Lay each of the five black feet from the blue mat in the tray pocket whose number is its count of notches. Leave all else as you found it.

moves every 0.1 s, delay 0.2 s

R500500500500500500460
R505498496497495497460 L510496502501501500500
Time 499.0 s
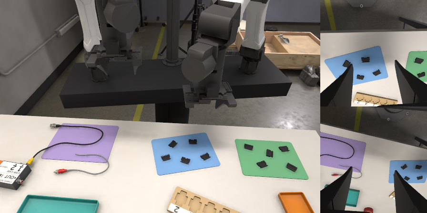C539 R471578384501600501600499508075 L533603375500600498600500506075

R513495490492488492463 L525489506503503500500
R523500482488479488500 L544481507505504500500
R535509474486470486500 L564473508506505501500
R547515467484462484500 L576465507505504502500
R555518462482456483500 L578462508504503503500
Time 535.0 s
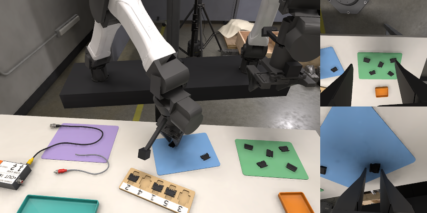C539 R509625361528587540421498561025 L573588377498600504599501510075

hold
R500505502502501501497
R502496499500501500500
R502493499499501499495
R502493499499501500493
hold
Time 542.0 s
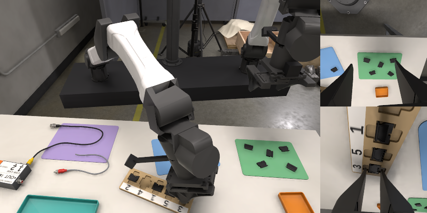C539 R514626316540591488529500596025 L573588377498600504599501510075

R539468554498451489500
R547473574500441487500
R550480584501438485500
R544486580503445486500
R534494567504456488500
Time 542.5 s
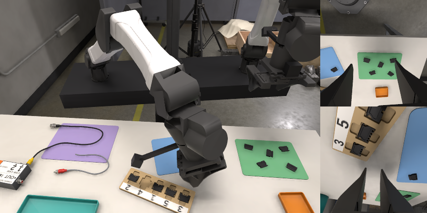C539 R523620327548588503491501600025 L573588377498600504599501510075

R519509550506471493500
R506523535508483498500
R498526524508491501500
hold
R495522512
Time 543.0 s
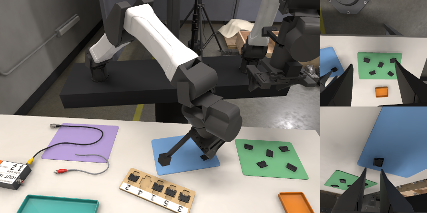C539 R533622347548583529451498587025 L573588377498600504599501510075

hold
R496516510
hold
R496515509
R495519506504501503500
R493522503503503505500
R493526503504503505500
R492528503504503506500
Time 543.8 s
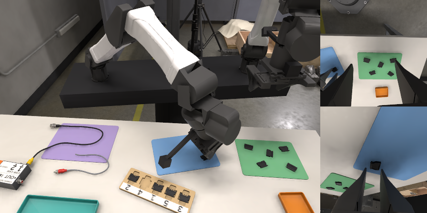C539 R532624348547583531449497586025 L573588377498600504599501510075

R493527503
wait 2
R496508500500502503497
R499495497498502501494
R500492497
R499492496498501500500
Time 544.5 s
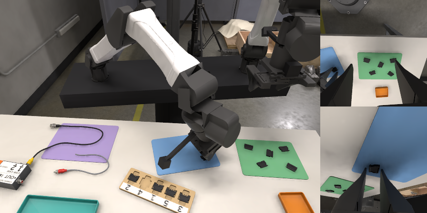C539 R532626348547583531451496587025 L573588377498600504599501510075

hold
R498493498498501501496
hold
hold
hold
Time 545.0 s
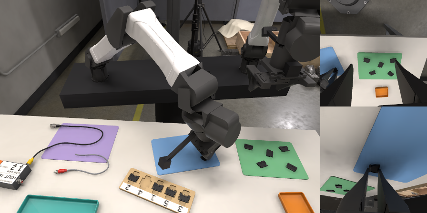C539 R532625348547583530451496587017 L573588377498600504599501510075

R501487496497502500497
R501481491495504498500
R496477481493510498500
R487473468491518498500
R473470455490527498500
R458469443489537498500
R442472439489544498500
R433477443490548499500
